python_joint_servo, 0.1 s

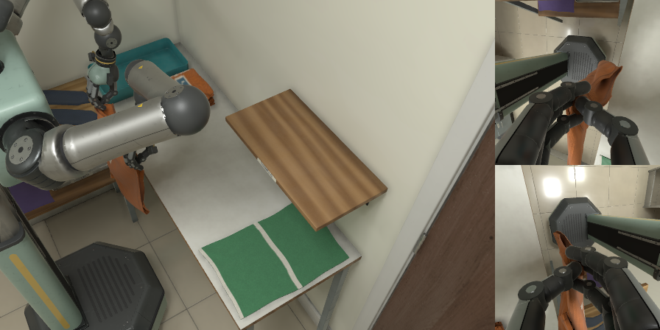R joints 118 31 -115 135 -63 29 12, 296 -120 1049, -33 -1 -95, -95 0 33, 0, tips 0 -4 143, 23 -5 143, 0 12 150, -23 -5 143. L joints 120 39 -119 137 -65 28 6, 296 165 1047, -33 -1 -94, 94 1 -33, 0, tips 0 6 144, 23 6 143, 0 -10 150, -23 3 143. Torso joints 802. Base. Camera 105 -1028 2130, 33 53 -78, 85 -52 1
right.servo_j([2.057, 0.534, -2.007, 2.348, -1.096, 0.501, 0.207])
right.gripper.move(0.000)
right.move_thumb(0.000, -0.004, 0.143)
right.move_index(0.023, -0.005, 0.143)
right.move_middle(0.000, 0.012, 0.150)
right.move_ring(-0.023, -0.005, 0.143)
left.servo_j([2.099, 0.677, -2.082, 2.392, -1.127, 0.491, 0.100])
left.gripper.move(0.000)
left.move_thumb(0.000, 0.006, 0.144)
left.move_index(0.023, 0.006, 0.143)
left.move_middle(0.000, -0.010, 0.150)
left.move_ring(-0.023, 0.003, 0.143)
torso.move(0.802)
base.move(0.000, 0.000, 0.000)

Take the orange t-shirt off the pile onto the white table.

right.servo_j([1.985, 0.503, -2.051, 2.332, -1.073, 0.396, 0.190])
right.move_thumb(0.000, 0.007, 0.137)
right.move_middle(0.000, -0.007, 0.142)
right.move_ring(-0.023, -0.007, 0.143)
left.servo_j([2.021, 0.664, -2.128, 2.383, -1.103, 0.376, 0.093])
left.move_thumb(0.000, -0.005, 0.138)
left.move_index(0.023, 0.006, 0.144)
left.move_middle(0.000, 0.007, 0.143)
